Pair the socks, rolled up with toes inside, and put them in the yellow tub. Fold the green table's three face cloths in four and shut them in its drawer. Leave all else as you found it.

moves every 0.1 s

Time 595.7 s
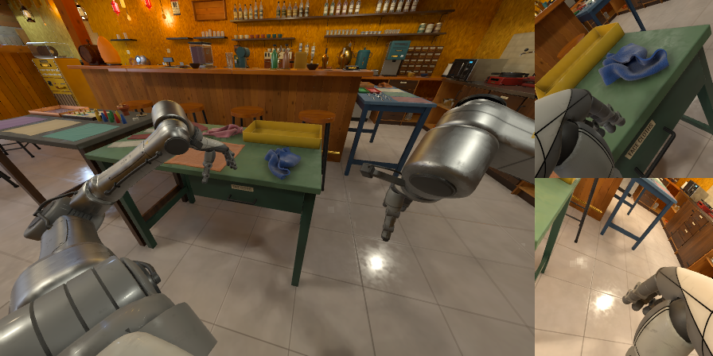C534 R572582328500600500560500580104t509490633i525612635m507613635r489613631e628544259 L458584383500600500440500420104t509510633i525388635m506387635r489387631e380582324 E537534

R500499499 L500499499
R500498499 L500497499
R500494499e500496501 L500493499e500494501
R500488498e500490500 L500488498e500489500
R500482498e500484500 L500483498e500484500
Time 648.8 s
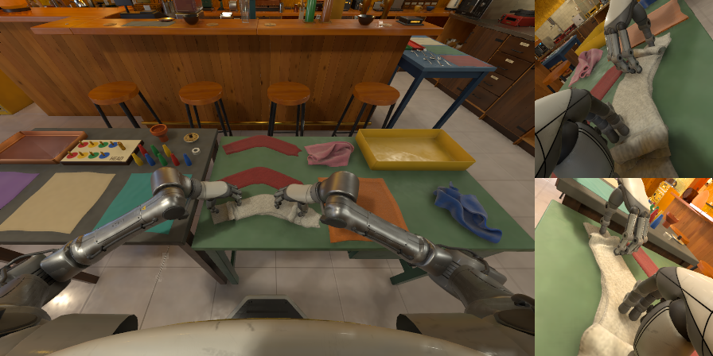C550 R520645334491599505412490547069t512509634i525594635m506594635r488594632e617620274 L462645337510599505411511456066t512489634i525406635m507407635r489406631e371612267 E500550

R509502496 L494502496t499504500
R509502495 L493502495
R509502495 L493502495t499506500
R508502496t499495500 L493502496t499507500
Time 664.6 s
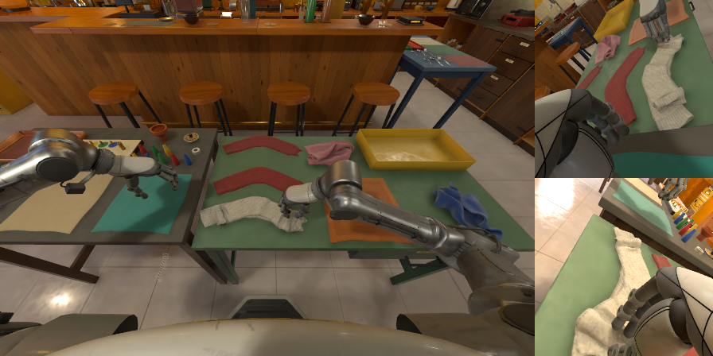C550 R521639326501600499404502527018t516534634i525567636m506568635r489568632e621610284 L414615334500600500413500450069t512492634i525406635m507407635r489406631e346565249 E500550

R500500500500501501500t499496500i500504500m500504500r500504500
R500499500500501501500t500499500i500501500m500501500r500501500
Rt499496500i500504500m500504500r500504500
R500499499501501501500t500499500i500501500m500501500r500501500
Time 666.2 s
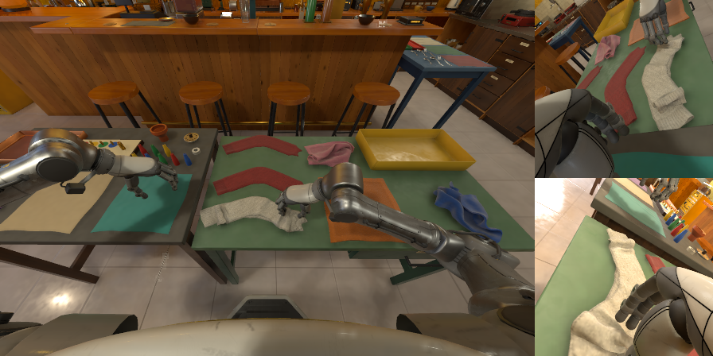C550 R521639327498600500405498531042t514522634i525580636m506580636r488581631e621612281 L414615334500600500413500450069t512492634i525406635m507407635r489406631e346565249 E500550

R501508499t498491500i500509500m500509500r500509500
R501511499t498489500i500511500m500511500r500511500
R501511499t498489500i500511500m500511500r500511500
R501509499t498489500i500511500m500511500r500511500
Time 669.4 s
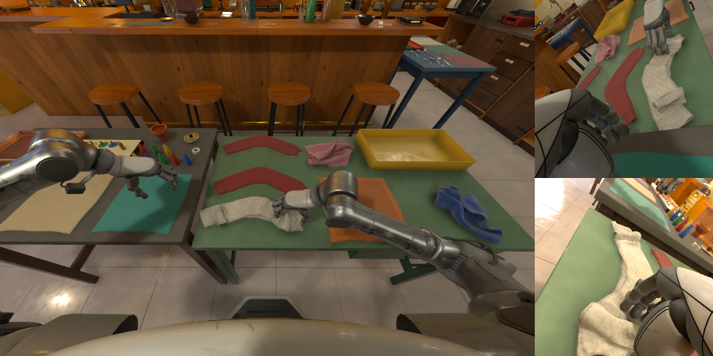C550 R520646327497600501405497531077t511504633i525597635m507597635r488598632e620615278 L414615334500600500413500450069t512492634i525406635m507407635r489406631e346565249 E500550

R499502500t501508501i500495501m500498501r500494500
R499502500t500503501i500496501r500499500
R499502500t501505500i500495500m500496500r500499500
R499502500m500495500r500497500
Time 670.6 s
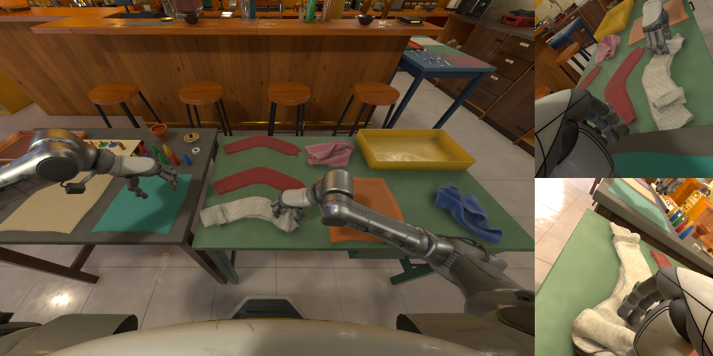C550 R517646328497600501405497531052t513518634i525587635m507586635r489584632e618616280 L414615334500600500413500450069t512492634i525406635m507407635r489406631e346565249 E500550

R499502500t501504500i500495500m500495500r500496500
Rt501503500i500495500r500496500
R500502500t500503500i500495500m500496500r500496500
R499502500t500503500i500495500m500496500r500496500
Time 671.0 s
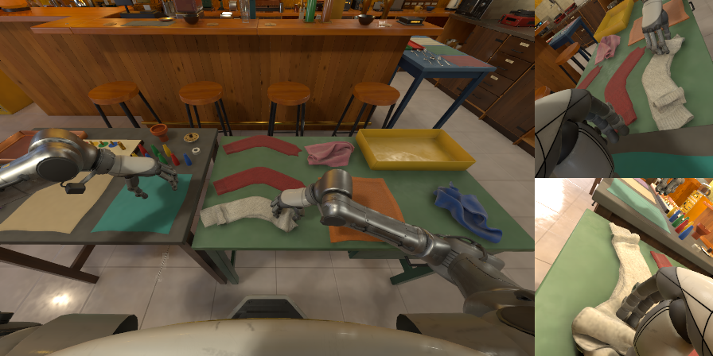C550 R517646328497600501405497531045t514521634i525583635m507581635r489579632e618616280 L414615334500600500413500450069t512492634i525406635m507407635r489406631e346565249 E500550

Rt500503500i500495500m500496500r500496500
R499502499t500503501i500495500m500496501r500497500
R499502499t501503501i500495500m500496501r500496500
R499502500t501504500i500495500m500496500
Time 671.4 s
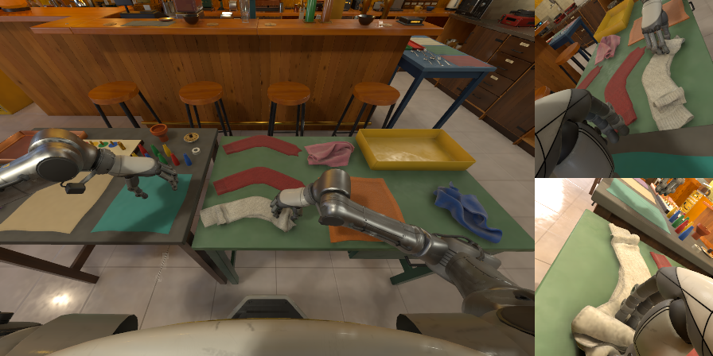C550 R516646328497600501405497531037t514524635i525578636m507577635r489575632e617617281 L414615334500600500413500450069t512492634i525406635m507407635r489406631e346565249 E500550

R500502500t501506500i500494500m500495500r500496500
R500502500t501506500i500494500m500495500r500497500
R500502500t501505500i500494500m500495500r500496500
R500502500t501505500i500494500m500495500r500497500
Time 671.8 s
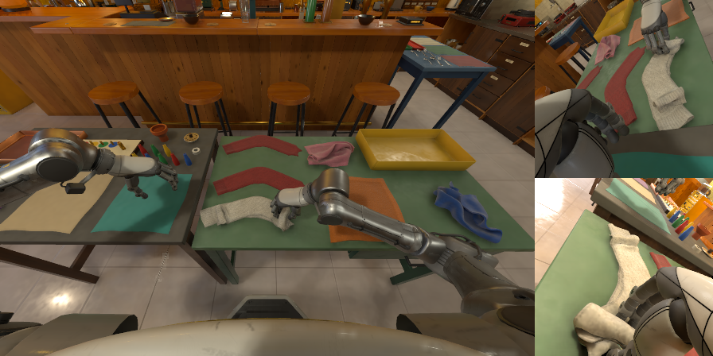C550 R515646328497600501405497531025t515530635i525573636m507571635r489570632e616617282 L414615334500600500413500450069t512492634i525406635m507407635r489406631e346565249 E500550

R500502499t501505500i500494500m500495500r500496500
R500502499t501505499i500493499m500495500r500496500
R500502499t500505499i499496499m500499500r500495500
Rt500502500m500499500r500498500
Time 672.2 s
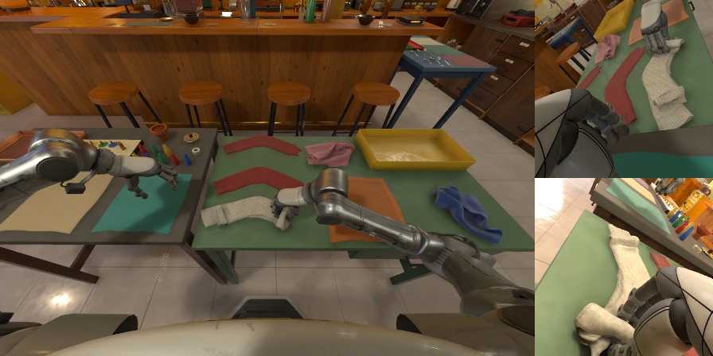C550 R514646328497600501405497531016t516535634i525568635m506567635r489565632e615617282 L414615334500600500413500450069t512492634i525406635m507407635r489406631e346565249 E500550

Rt500503500i500496500m500497500r500498500
Rt500505499i500497500m500498500r500497500
R501502500t500502500i500499500m500499500r500499500
Rt500502500i500497500m500498500
Rt500505499i499497499m500499500r500498500
R502501499t500503500i500499500
Rt501504500i500496500m500496500
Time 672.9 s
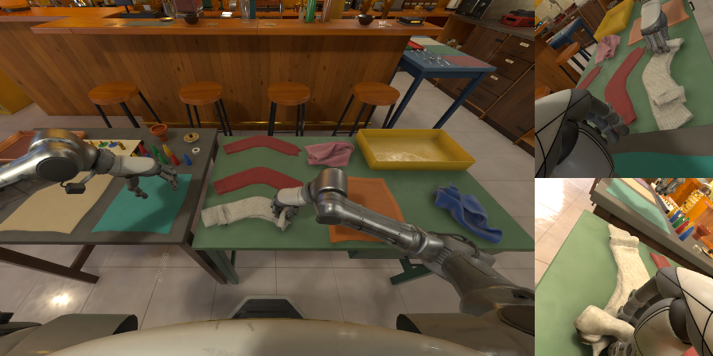C550 R514646329497600501405497531012t516537635i525565635m507565635r489562632e615617282 L414615334500600500413500450069t512492634i525406635m507407635r489406631e346565249 E500550

Rt501507498i500496499m500499500r500497499
Rt501504499i500498499r500500499
Ri499497499m500499500r500500499
R501502499500500500500t501509498i499494499m500497499r500497500
Rt500502500i500499500m500499500r500499500
Ri500499500m500496500r500496500
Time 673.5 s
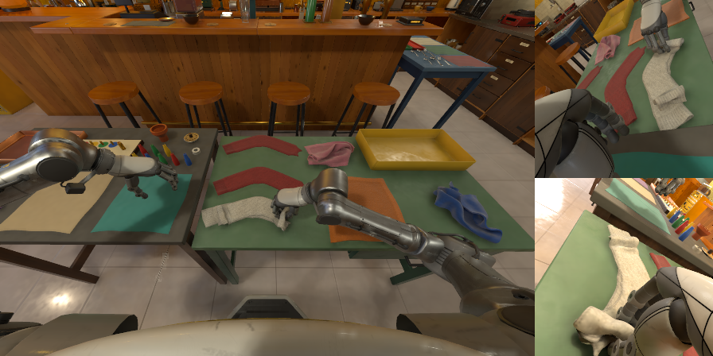C550 R514646329497600501405497531010t516537635i525564636m507564635r489560631e615617282 L414615334500600500413500450069t512492634i525406635m507407635r489406631e346565249 E500550

Rm500495500r500495500
Rm500495500
Rm500494500r500494500
Rt501510498i499496499m500498499r500500499
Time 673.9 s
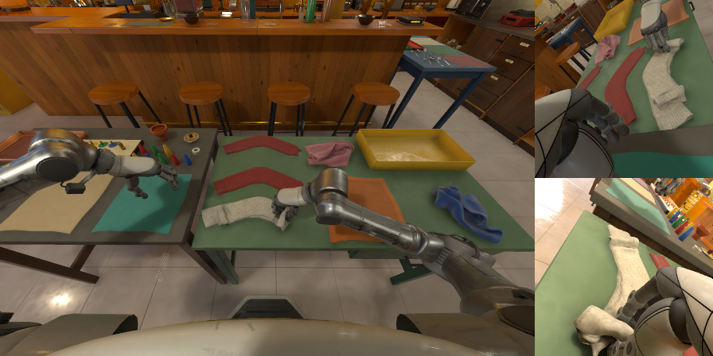C550 R514645329497600501405497531011t516535636i525564636m507561636r489555632e615617282 L414615334500600500413500450069t512492634i525406635m507407635r489406631e346565249 E500550

R502502499t502517495i499492498m500496498
Rt501505499i500496500m500498499r500497499
Rt501507498i500498499m500498499r500499500
Rt502514496i499494498m499496498
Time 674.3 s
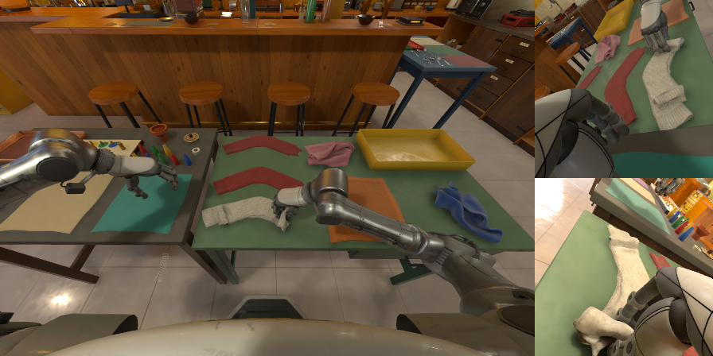C550 R514645329497600501405497531009t516537635i525563636m507561636r489555632e615617282 L414615334500600500413500450069t512492634i525406635m507407635r489406631e346565249 E500550

Rt503521493i498491496m499494497
Rt503523492i498489496m500493497
Rt503522492
Rt502522492
Rt502522493
R501501499t502521493
Rt502521492
R501499499500500501500t502521492
R502498499501500503500t502521492
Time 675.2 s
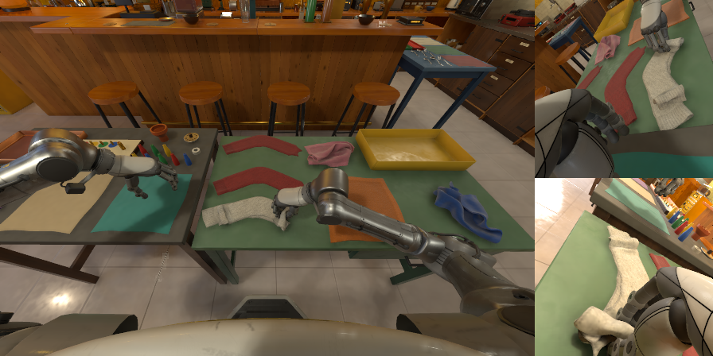C550 R514645328496600501405496531007t516538635i525563635m507561636r489556632e615617282 L414615334500600500413500450069t512492634i525406635m507407635r489406631e346565249 E500550

R503496499502500505500t502521492
R503493499503500507500t502521492
R503492499503501510500t502521493
R503493499504501512500t502521493
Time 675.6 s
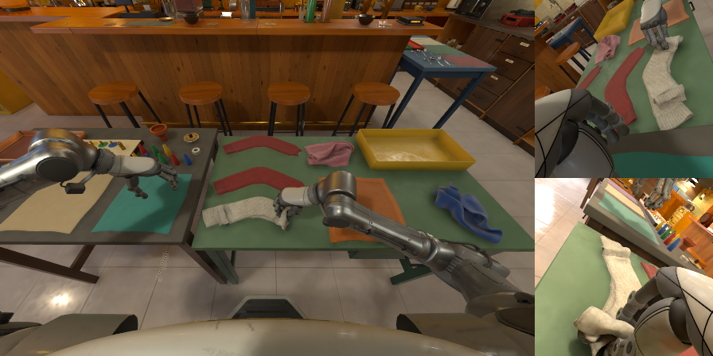C550 R515643328484599505406484531007t517539635i525563636m507561636r489556632e619617277 L414615334500600500413500450069t512492634i525406635m507407635r489406631e346565249 E500550

R503494498505500514500t502521493
R503496498505500514500t502521493
R503498498504500514500t502521493m499492497
R504499499504500514500t502521493
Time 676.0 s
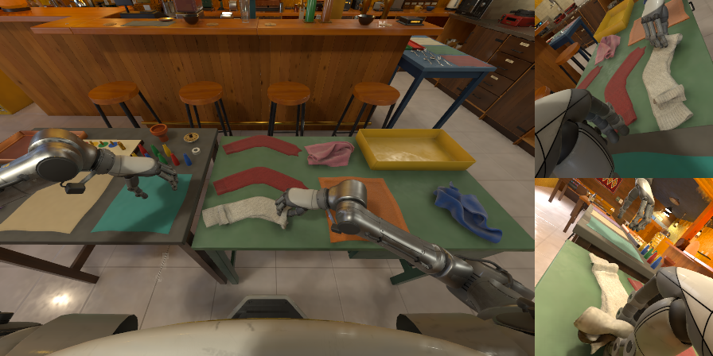C550 R514641328466593511411464529007t517539635i525563636m507562636r489556632e623618267 L414615334500600500413500450069t512492634i525406635m507407635r489406631e346565249 E500550

R504499499505500514500t502521493
R504499499505500515500t502520493
R503501498505500515500t502520493
R504503498505500514500t502520493
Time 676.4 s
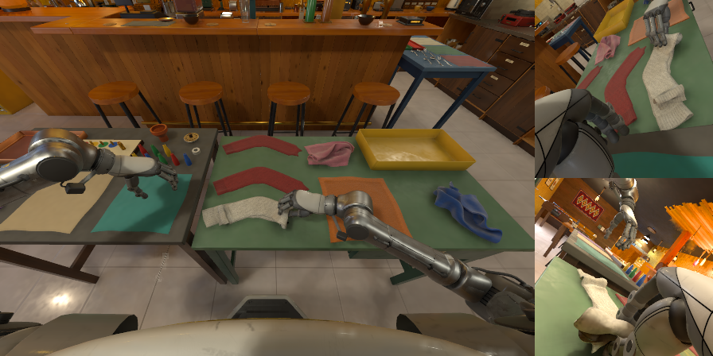C550 R515641328447583517421445526007t517540635i525563636m507562637r489556632e628617259 L414615334500600500413500450069t512492634i525406635m507407635r489406631e346565249 E500550

R504505498504500513500t502520493
R503507499504500512500t502520493e512486502
R503508500503500510500t502520493e509488505
R503507499502500507500t502520493e505492505
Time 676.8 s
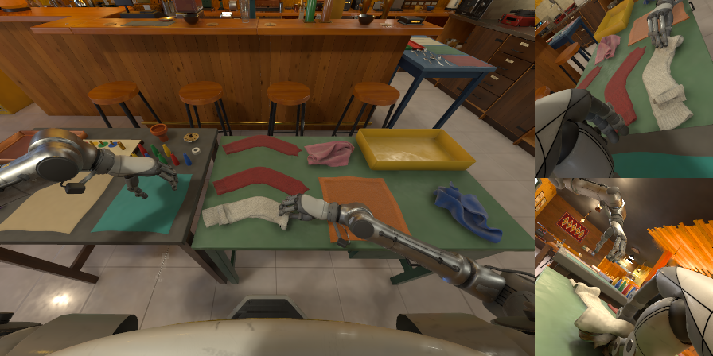C550 R515643329435573521431432523007t517540635i525563636m507562637r489556632e632612258 L414615334500600500413500450069t512492634i525406635m507407635r489406631e346565249 E500550

R503504499501500505500t502520493e503495503
R501501499t502520493
Rt502520493
Rt502520493
Rt502520493
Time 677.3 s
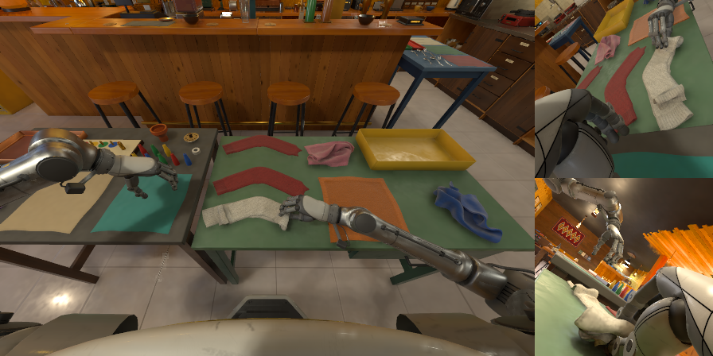C550 R516644329433571521433430523006t517540635i525563636m507562637r489556632e633610259 L414615334500600500413500450069t512492634i525406635m507407635r489406631e346565249 E500550

Rt502520493
Rt502520493
Rt502520493
R500500499t502516494i499490496m499492496r500500499
R499499499501500500500t501508497i499494498m499495497r500503500
R498499500t500501499i500497499m500499498r500506500
R498498500t500500499m500499499
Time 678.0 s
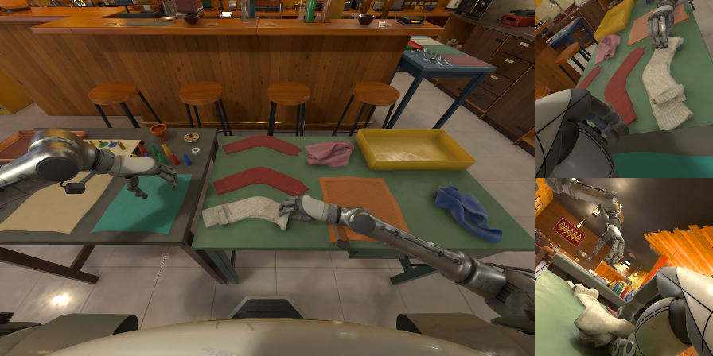C550 R515644329433571522433430522008t517539635i525564636m506562636r489559631e633610260 L414615334500600500413500450069t512492634i525406635m507407635r489406631e346565249 E500550

R498498499t500498500i500500499m500502499r500506500
R498498499t500500499i499499499m500500499r500502500
R498498499t500498499i499503500m500504499r500504500
R498497500t500500499i499501500m500502499r500502500
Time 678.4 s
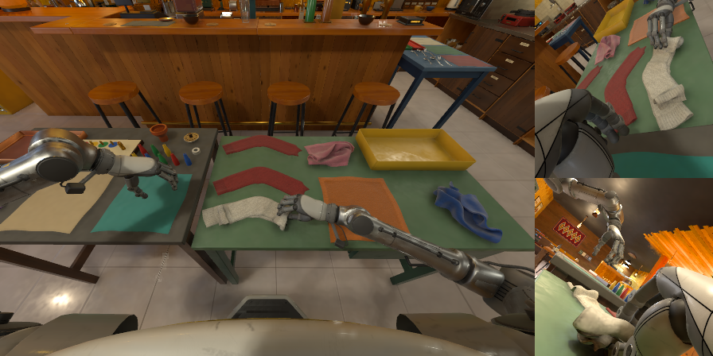C550 R514643329433571522433430522013t516536634i525565635m507565635r489564631e633610261 L414615334500600500413500450069t512492634i525406635m507407635r489406631e346565249 E500550

Rt499496500i500504500m500505500r500505500
R500498499m500502500r500503500
R500498499t499494500i500505500m500504501r500505500
R501498499t500499500i500502500m500501500r500502500
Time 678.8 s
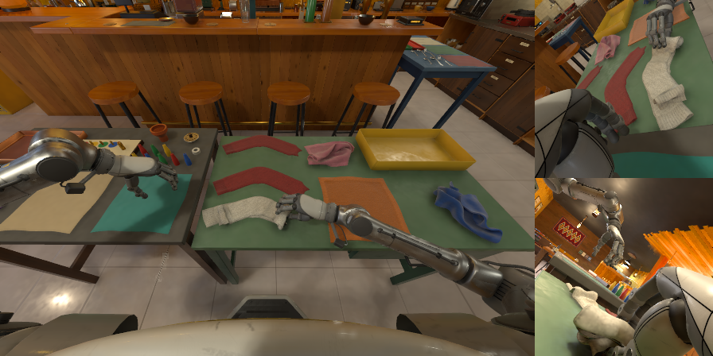C550 R513642329433571522433430522021t515531634i525569635m507569635r488569631e633610261 L414615334500600500413500450069t512492634i525406635m507407635r489406631e346565249 E500550

R502498498t500497500i500504500m500504500r500504500
R505498498t500499500i500501500m500502500r500502500
R510498496t499496500i500504500m500505500r500505500
R515498495t500499500i500501500m500501500r500501500
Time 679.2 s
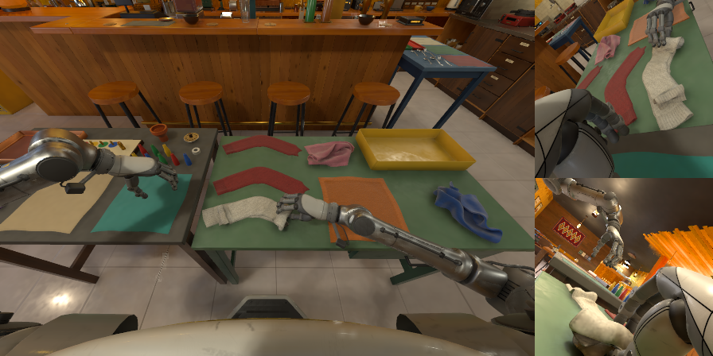C550 R515641328433571522433430522027t515529634i525572635m507573635r488573631e634609260 L414615334500600500413500450069t512492634i525406635m507407635r489406631e346565249 E500550

R518498494t499497500i500504500m500503500r500503500
R518498494t500499500i500501500m500501500r500501500
R515499494500500498500t499496500i500504500m500504500r500504500
R512498495499500496500t500499500i500501500m500501500r500501500e511482503
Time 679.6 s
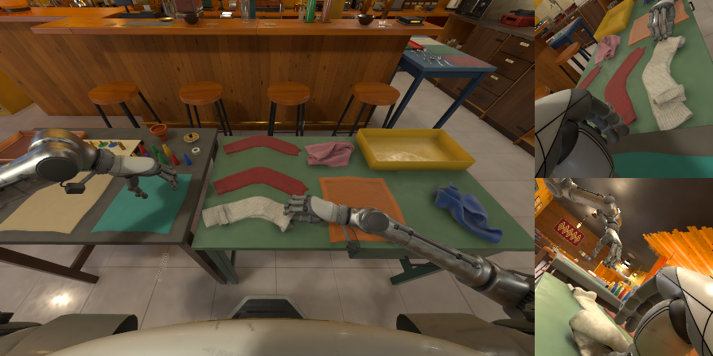C550 R522641326434571522432430522033t515526634i525575635m507576635r488576631e637606255 L414615334500600500413500450069t512492634i525406635m507407635r489406631e345565249 E500550

R509497497498500494500t499496500i500504500m500504500r500504500e514472515
R507496497497500492500t500499500i500501500m500501500r500501500
R505494497497499491500t499496500i500504500m500504500r500504500
R504493496497499491500t500499500i500501500m500501500r500501500
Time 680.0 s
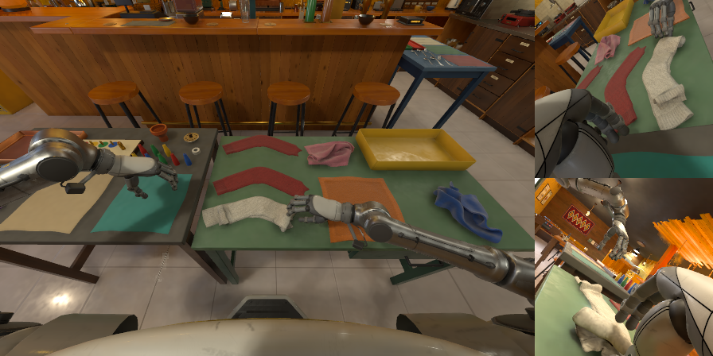C550 R525640325442579519425439524039t514523634i525579635m507579635r488579631e642597259 L414615334500600500413500450069t512492634i525406635m507407635r489406631e346565249 E500550

R503494497497500491500t499496500i500504500m500504500r500504500
R502495498498501492500t500499500i500501500m500501500r500501500 L501499499
R502496499499501494500t499496500i500503500m500504500r500504500
R501496500499500496500t499495500i500505500m500505500r500505500
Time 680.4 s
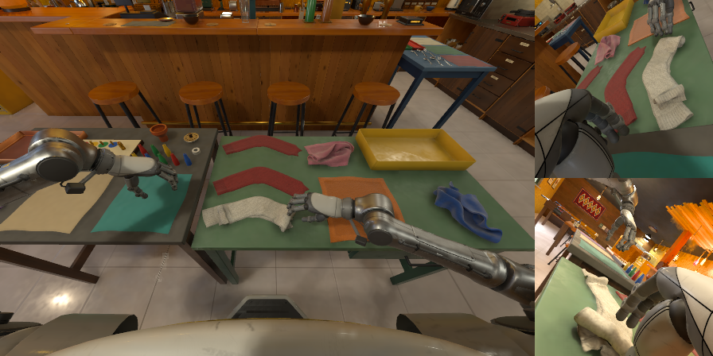C550 R526638324451586516418449526045t514520634i525582635m507582635r488582631e640601257 L414615334500600500413500450069t512492634i525406635m507407635r489406631e346565249 E500550

Rt499495500
hold
hold
hold
R499499499499501498500t500499500i500501500m500501500r500501500
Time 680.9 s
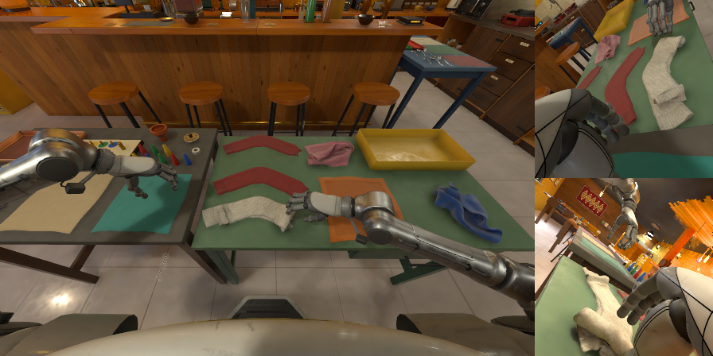C550 R526638324453587516417450526054t513516634i525586635m507586635r488587631e640601258 L414615334500600500413500450069t512492634i525406635m507407635r489406631e346565249 E500550

R497499500499501496500
R494499500498501494500t500497500i500503500m500503500r500503500
R493498500497501493500t500499500i500501500m500501500r500501500
R491498501496502491500t499496500i500504500m500504500r500504500
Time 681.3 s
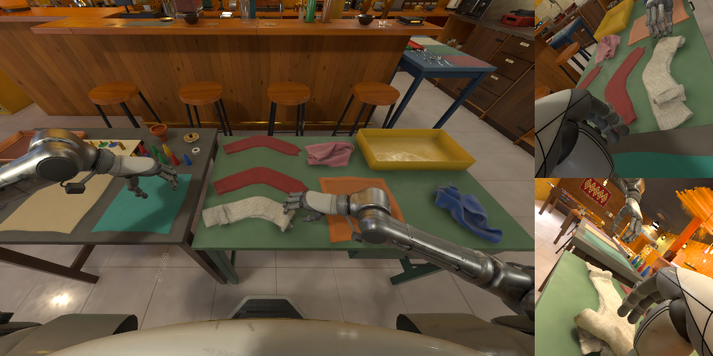C550 R524637325460591513414458529058t513514634i525588635m507588635r488589631e636605260 L414615334500600500413500450069t512492634i525406635m507407635r489406631e346565249 E500550

R490498502496503489500t500498500i500501500m500501500r500501500
R491498502496503488500t499495500i500504500m500504500r500504500
R492498501496503488500t500499500i500501500m500501500r500501500
R493498501496503488500t499496500i500504500m500504500r500505500
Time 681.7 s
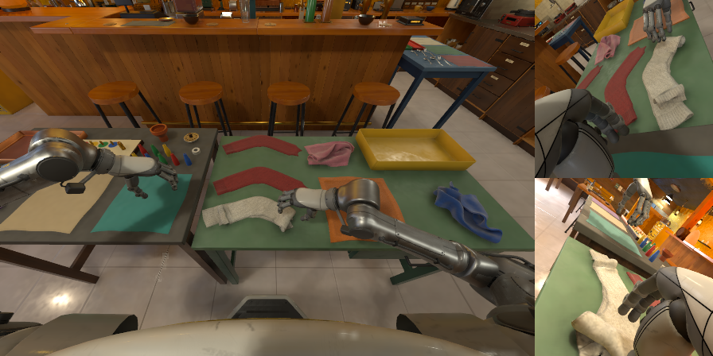C550 R521637325476597509410474535065t512510634i525591635m507592635r488592631e630611268 L414615334500600500413500450069t512492634i525406635m507407635r489406631e346565249 E500550

R494498501495503488500t500499500i500502500m500502500r500502500
R495498501495503488500t499495500i500505500m500505500r500505500
R496499500496503489500t500498500i500502500m500502500r500501500
R498503500497502492500t499495500i500504500m500504500r501504500
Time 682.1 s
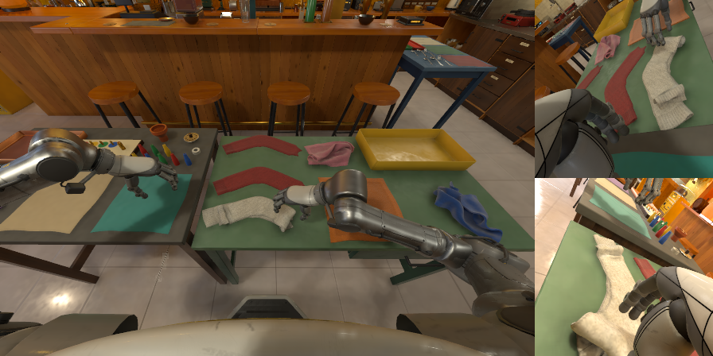C550 R519637326493600503409492540073t511507634i525596635m507596635r488596632e623611280 L414615334500600500413500450069t512492634i525406635m507407635r489406631e346565249 E500550

R500508499498501495500t499496500i500504500m500504500r501504500
R500514499r500504500
R500517499
R501516499
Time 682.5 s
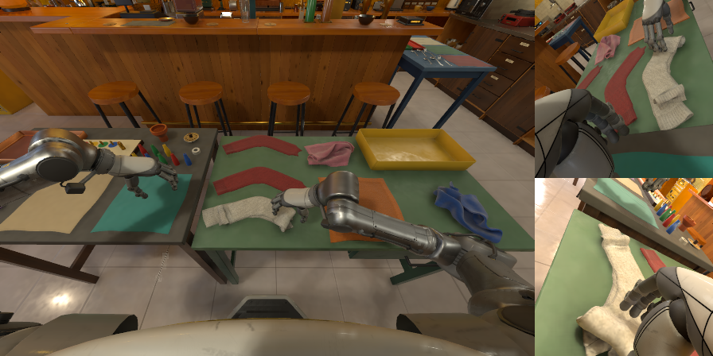C550 R518642326497600501409497541080t511503634i525599636m507599635r489600632e621613280 L414615334500600500413500450069t512492634i525406635m507407635r489406631e346565249 E500550

R501512499
R501506499
hold
hold
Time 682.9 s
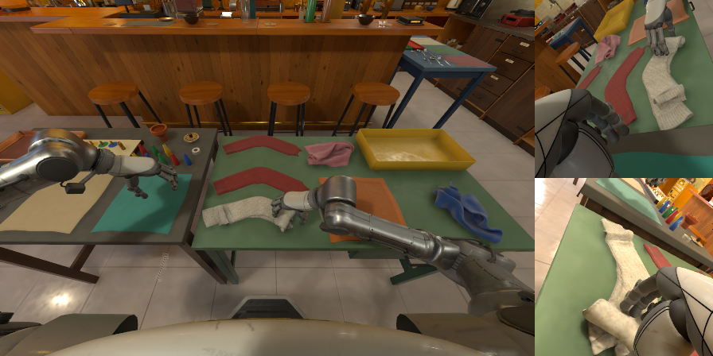C550 R519646326497600501409497541081t511502634i525599635m507600635r488600632e621614279 L414615334500600500413500450069t512492634i525406635m507407635r489406631e346565249 E500550

Rm499501500
hold
Rt500501500i500497500m500497500r500497500
Rt499500500i500499500m500499500r500496500
Rt500505500i500497500m500498500r500494500
Rt500501500i500499500r500499500
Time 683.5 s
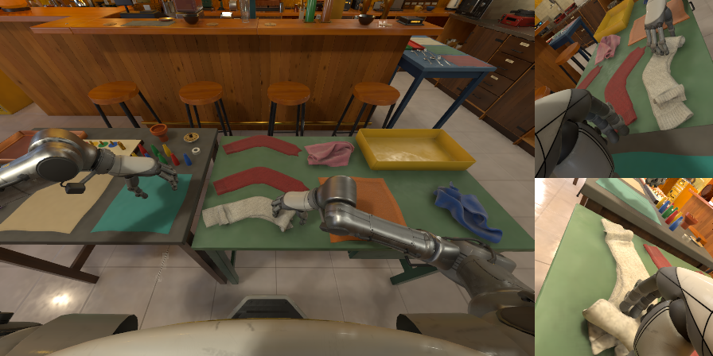C550 R519646326497600501409497541077t511505634i525597635m506598635r488595632e621614278 L414615334500600500413500450069t512492634i525406635m507407635r489406631e346565249 E500550

Rt500499500
Rt500503500i500496500m500497500r500497500
R500500500t500501499i500497500r500498500
Rt500502499i500497500m500496500r500499500
Rm500499500r500499500
Rt500506500i500495500m500497500r500496500
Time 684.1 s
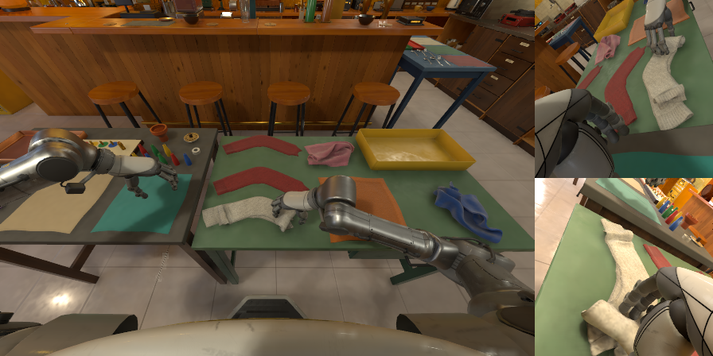C550 R518646326497600501409497541073t511506634i525595635m506595635r489594632e620614279 L414615334500600500413500450069t512492634i525406635m507407635r489406631e346565249 E500550

R500500499t500502500i500498500m500499500r500499500
Rt500502500r500499500
Rt500505500i500497500m500498500r500496500
Rt500502500i500499500m500499500r500499500
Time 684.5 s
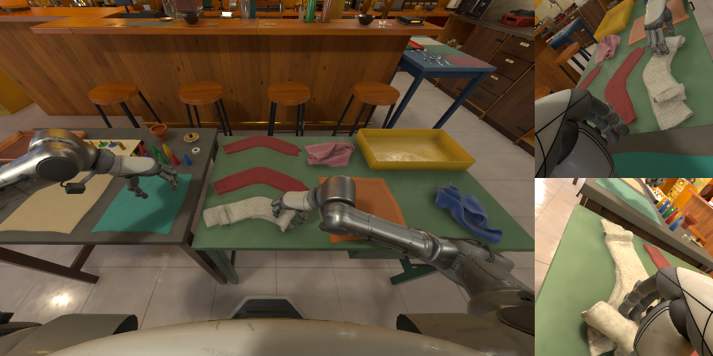C550 R518646326497600501409497541067t512510634i525592635m506594635r489591632e620615279 L414615334500600500413500450069t512492634i525406635m507407635r489406631e346565249 E500550

Rt501504500i500496500m500495500r500498500
R500500500t500501500i500499500m500500501r500499500
Rt500505500i500497500m500499500r500497500
Rt500501500m500499500r500499500
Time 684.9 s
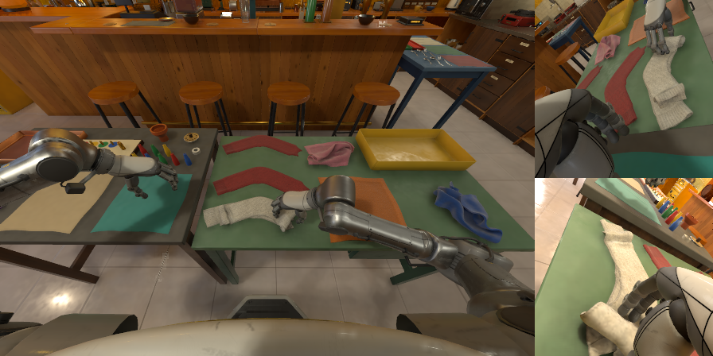C550 R518646326497600501409497541061t513513634i525590635m506591635r489588632e620615279 L414615334500600500413500450069t512492634i525406635m507407635r489406631e346565249 E500550

Rt500502500i500497500m500495500r500499500
Rt500502500i500496500r500498500
R500500499m500495500
Rt500504500m500499500r500496500
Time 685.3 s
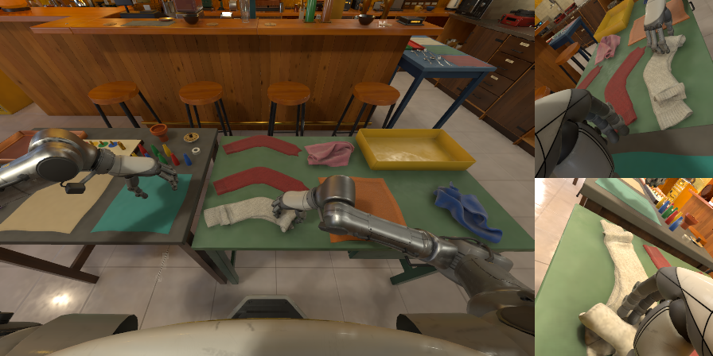C550 R518646326497600501409497541054t513516634i525586635m506587635r489586632e620615279 L414615334500600500413500450069t512492634i525406635m507407635r489406631e346565249 E500550

Rt500500501m500499500r500499500
Rt500502500i500498500m500499500r500498500
Rt500506500i500495500m500497500r500496500
R500500500t500502500i500497500r500498500
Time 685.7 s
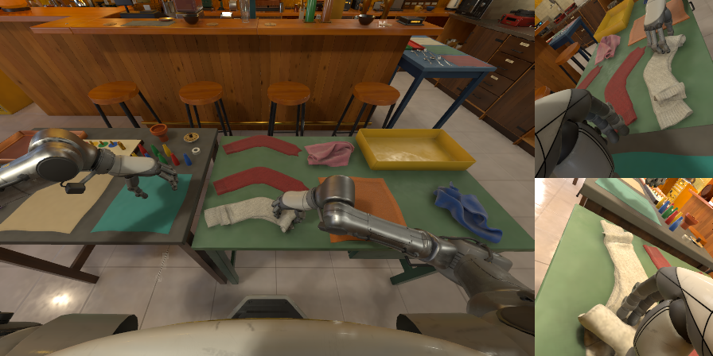C550 R518646326497600501409497541048t514521634i525584635m506585635r489582632e620615279 L414615334500600500413500450069t512492634i525406635m507407635r489406631e346565249 E500550

Rt500501500i500499500m500499500r500498500
Rt500498500i500499500m500498500r500501500
Rt500501500i500498500r500498500
Rt500502500i500496500m500496500
Ri500499500m500500501r500496500
R500500499t500507499i500496500m500499500r500496500
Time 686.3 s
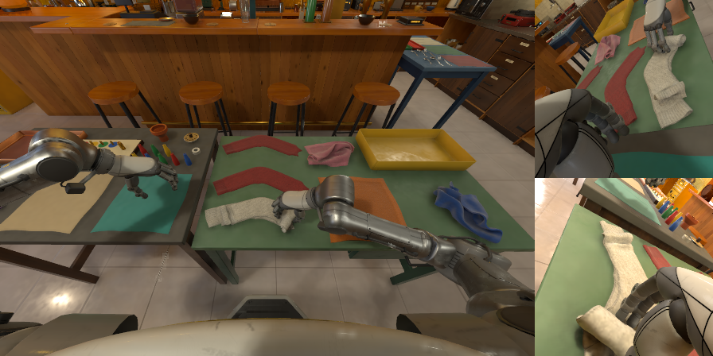C550 R517646326497600501409497541044t514521634i525581635m506582635r489580632e620615279 L414615334500600500413500450069t512492634i525406635m507407635r489406631e346565249 E500550

Rt501511498i499494499m500497499
Rt501511498i499493499r500498500
Rt500508499i499494499m500497500r500498500
Rt500505499i500495499m500497500r500497500
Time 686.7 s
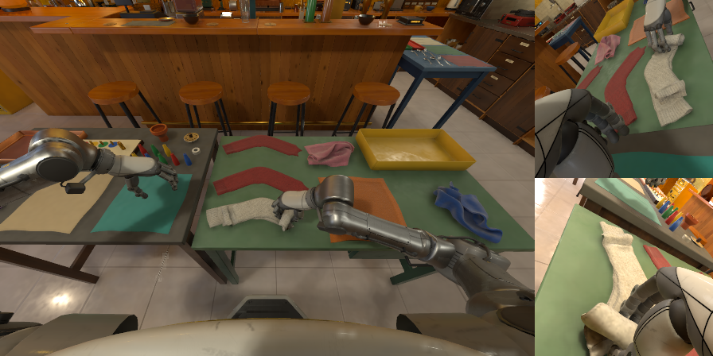C550 R517646326497600501409497541028t516533632i524575635m506579634r489576632e619615280 L414615334500600500413500450069t512492634i525406635m507407635r489406631e346565249 E500550

R501500500t499504499m500497500r500497500
R500500500t499504499i500496500m500497500r500497500
Rt499503500m500497500r500497500
Rt499502500
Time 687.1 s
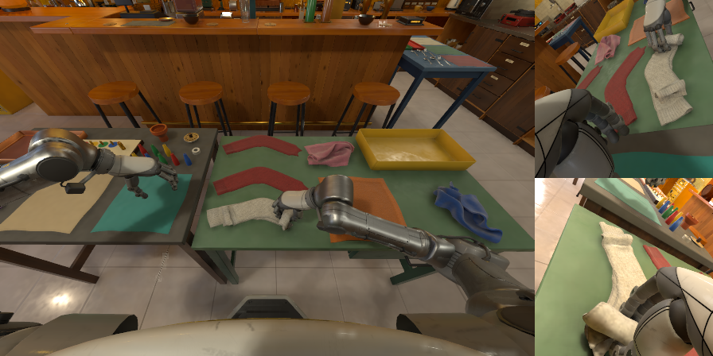C550 R517646326497600501409497541020t516537632i524571634m506575634r489572632e619615280 L414615334500600500413500450069t512492634i525406635m507407635r489406631e346565249 E500550

Rt499503500i500497500m500497500r500497500
R500500499t499503499i500497499
R500500500t499503499i500496499m500497500r500498500
Rt499503500r500498500
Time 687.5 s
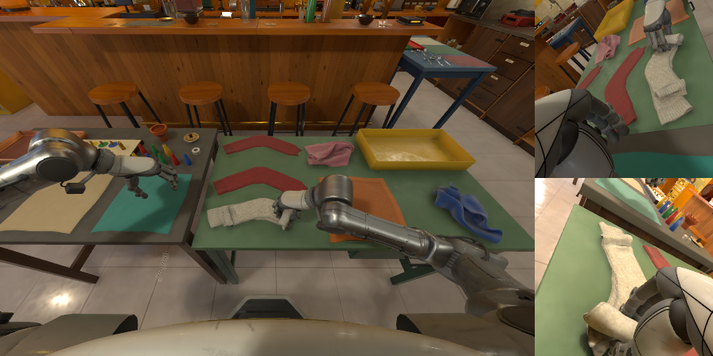C550 R517646327497600501409497541014t517539631i524568634m506572634r489569632e619615280 L414615334500600500413500450069t512492634i525406635m507407635r489406631e346565249 E500550

Rt499502500
Rt499502500i500498500m500499500r500498500
Rt499503499i500497500m500498500r500498500
Rt499503499
Rt499503499m500498500r500498500
Rt499503500i500498500m500498500
Rt499503500
Rt499503499i500497499m500498500r500499500
Rt500504499i500496499m500498500r500498500
Rt500504499m500498500
Rt500504499
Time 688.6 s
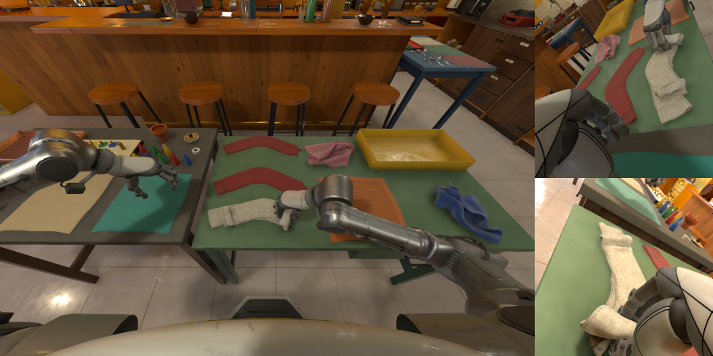C550 R517646327497600501409497541008t517542632i525564634m506567635r489564631e619615280 L414615334500600500413500450069t512492634i525406635m507407635r489406631e346565249 E500550

Rt500504499m500498500r500499499
Rt500504499r500498499
Rt500505498i499496499
Rt500505498m500498499
Rt500505498r500499500
Rt500505499
Rt500505499
Rt500505499
Rt500505498m500498500
R501499499t500505498
R501497499501499502500t500505498i500496499r500499500
R502495499502499505500t500505498
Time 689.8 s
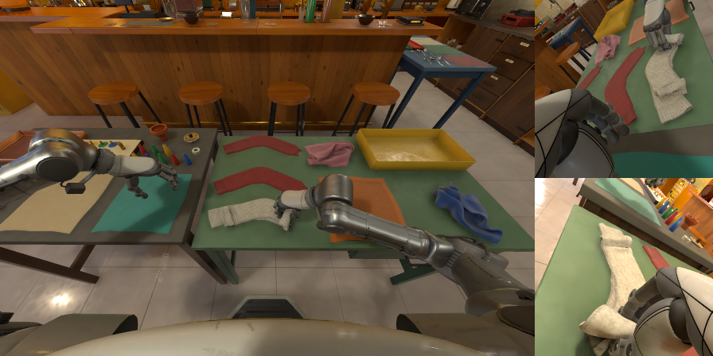C550 R517645327496600502409496541007t517542632i524564634m506566635r489562631e619615280 L414615334500600500413500450069t512492634i525406635m507407635r489406631e346565249 E500550

R502493498504500507500t500505498
R503492498504500509500t500505498i499496499
R503493498505499512500t500505499
R504495498506499513500t500505499
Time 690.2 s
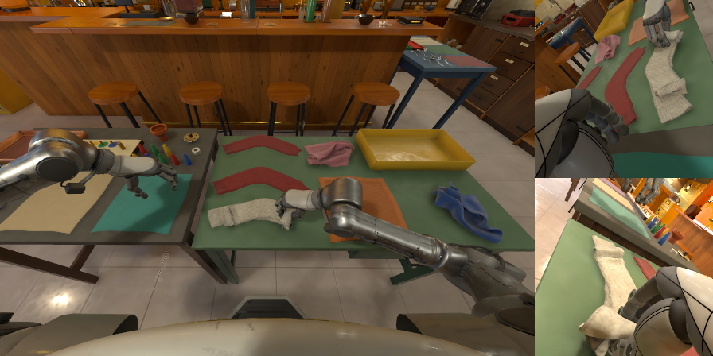C550 R517642326484598507410482539007t517542632i524564635m506566635r489562631e623615273 L414615334500600500413500450069t512492634i525406635m507407635r489406631e346565249 E500550

R503498498506499514500t500505499
R503500498506499514500t500506498m500498499r500499500
R504501498506499514500t500506498i500495499
R504502498506499514500t500506498
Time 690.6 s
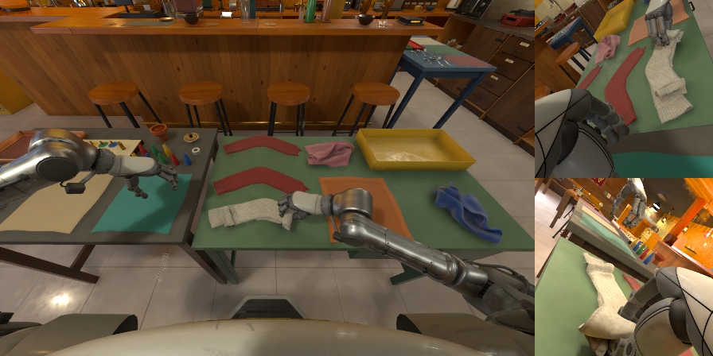C550 R517642326465592515415462536006t517543633i524564635m506566635r489562632e628615262 L414615334500600500413500450069t512492634i525406635m507407635r489406631e346565249 E500550

R504503498506500514500t500506498
R503502498506500514500t500506498m500497499r500499500
R503503498506499514500t500506498
R503505499505499513500t500506498
